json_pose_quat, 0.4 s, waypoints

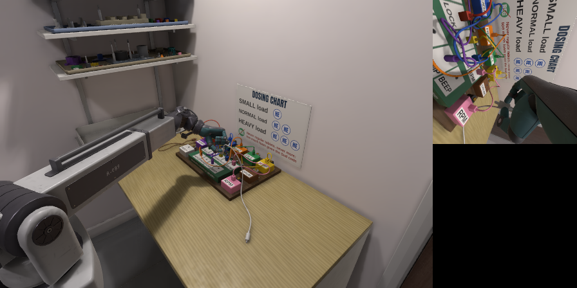R 709 85 169, -11 -75 -65, 99 -14 -1, 0, tips 16 38 105, 19 57 102, 7 33 70, -8 29 64, -17 31 56. Base. Camera 99 -517 693, 60 63 -49, 72 -70 -3
{"arm": {"position": [0.709, 0.085, 0.169], "rotation": [0.272, 0.685, 0.597, -0.317], "gripper": 0.000, "thumb": [0.016, 0.038, 0.105], "index": [0.019, 0.057, 0.102], "middle": [0.007, 0.033, 0.070], "ring": [-0.008, 0.029, 0.064], "little": [-0.017, 0.031, 0.056]}, "base": [0.000, 0.000, 0.000]}

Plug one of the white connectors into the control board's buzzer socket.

{"arm": {"position": [0.725, 0.120, 0.107], "rotation": [0.270, 0.680, 0.604, -0.316], "thumb": [0.024, 0.069, 0.075], "index": [0.026, 0.031, 0.076], "middle": [0.007, 0.033, 0.069], "ring": [-0.008, 0.029, 0.063], "little": [-0.016, 0.031, 0.057]}}
